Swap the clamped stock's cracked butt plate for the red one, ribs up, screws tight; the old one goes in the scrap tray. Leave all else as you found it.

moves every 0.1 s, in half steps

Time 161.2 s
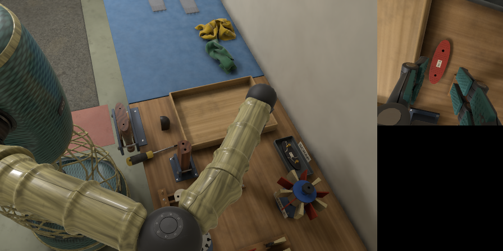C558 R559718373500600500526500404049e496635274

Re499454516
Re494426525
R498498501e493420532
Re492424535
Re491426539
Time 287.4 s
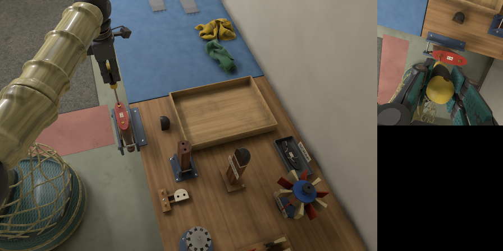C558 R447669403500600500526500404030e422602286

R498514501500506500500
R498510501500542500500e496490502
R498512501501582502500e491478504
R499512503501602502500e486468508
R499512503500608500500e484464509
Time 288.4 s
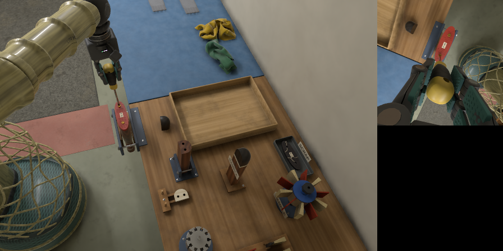C558 R446670403500600500405500469030e414585291

R500512500500610500500e474452525
R500512500500610500500e471452529
R499512498498612501500e469450534
R499512498498614501500e467448539
R497514499499616503500e464446545
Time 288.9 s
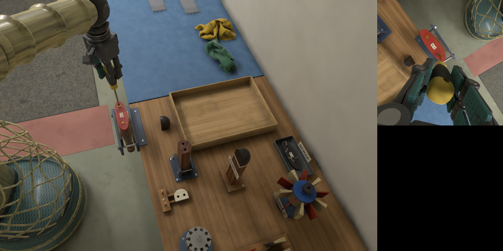C558 R446670403501600501425501566030e405570298

R497514499499618503500e461444553
R498514501499620503500e459446559
R498514501499620503500e456448562
R498514501499620503500e454448567
R500514500499622503500e450450573
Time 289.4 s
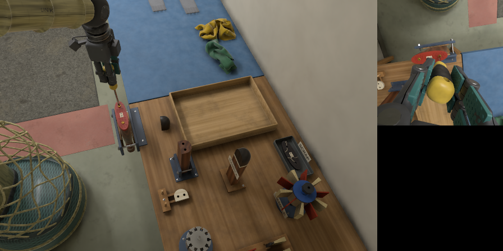C558 R446670403501600501526499596030e392555312

R500514500498622501500e447454581
R500514500498620501500e445458587
R499514498498620501500e444462594
R501514497496618502500e444470598
R501514497496580502500e463484574
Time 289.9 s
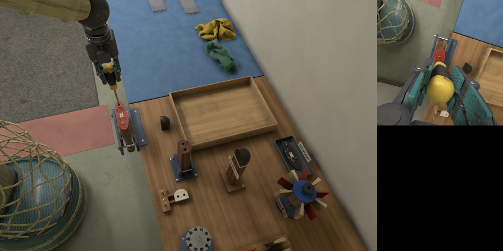C558 R446670403501600502598499519031e376543333

R499514498496532502500e488496536
R498514496496508502500e502502514
Re506506508
hold
hold
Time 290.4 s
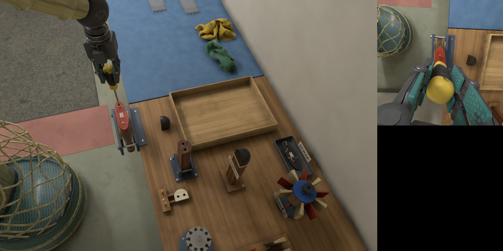C558 R446670403502600501600498504030e374542336

R500502500
R499490498497498503500
R499488498497460503500
R498492501499412503500e545522431
R502498499501388502500e563534412
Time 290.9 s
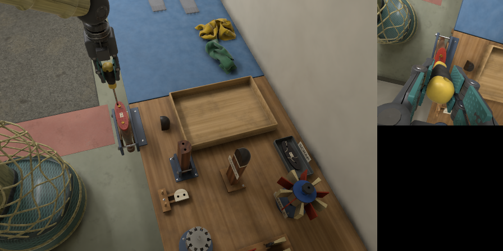C558 R445669403500600499593500536030e378544330

R504500498501382502500
R501500502501382502500e562546419
R499500503500382500500
R500500500500382500500e558556430
R500502500501382502500
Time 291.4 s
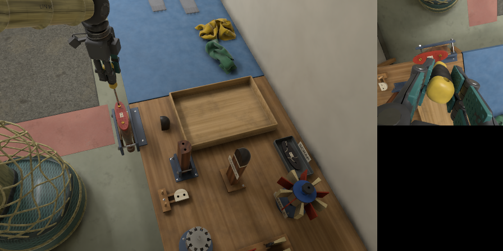C558 R446669403501600499508501600030e394557309

R502502499501382502500e553562443
R501500502501382502500
R499500503498384501500e544560458
R501500502500386500500
R500502500500388500500e538556467
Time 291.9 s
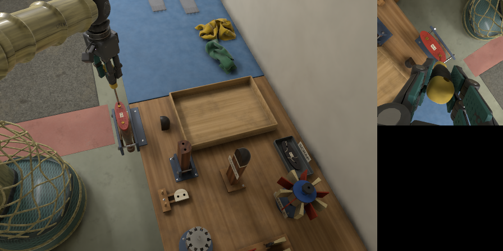C558 R446669403500600500420501561030e407573296

R500500500500392500500
R501500502498394501500e531552477
R501500502498392501500
R500502500499392503500e528552480
R500500500501392502500
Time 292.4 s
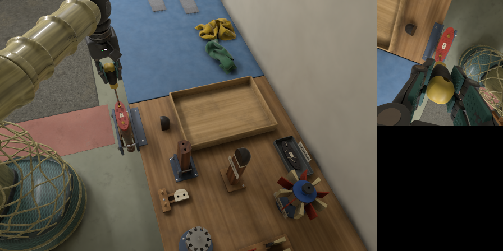C558 R447669403500600499407500463030e415587290

R500500500500392500500e524548485
R499500503500392500500
R499500503498394501500e522546490
R500500500498394501500
R500502500500394500500e517542490
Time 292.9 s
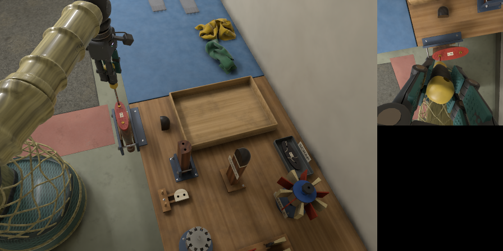C558 R447669403500600499493499400030e421599286

R498500501501424502500
R498500501500468500500
hold
R498498501500500500500
hold
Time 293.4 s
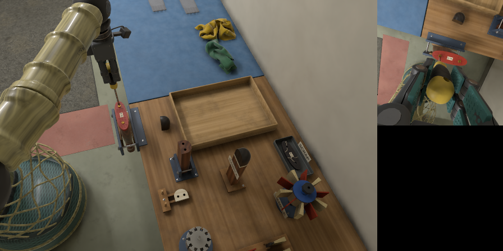C558 R447669403500600500527500404030e423603285

R500502500
R498506501
R496510502
R498514501
R498512501500530500500e499498503
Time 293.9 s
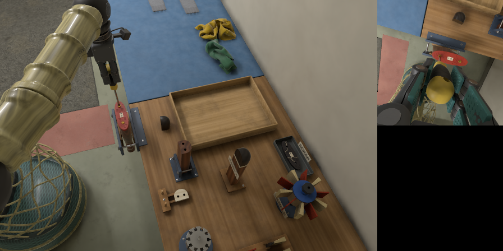C558 R447671403501600500527500404030e423603286

R498510501501574502500e494484505
R499510503501598502500e488472508
R499512503501606502500e485464511
R499512503501608502500e485464511
R498512501501610502500e483462512
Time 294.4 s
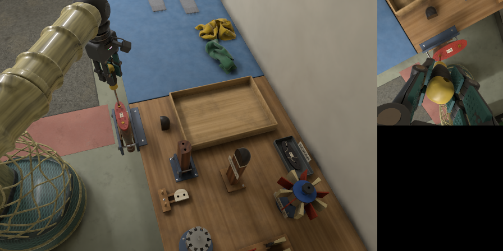C558 R446671403501600500453500412030e419594288

R500512500503610501500e482462513
R500512500500608500500e481460515
R501512502500608500500e479456521
R500512500500610500500e476454524
R500512500498610501500e475452527
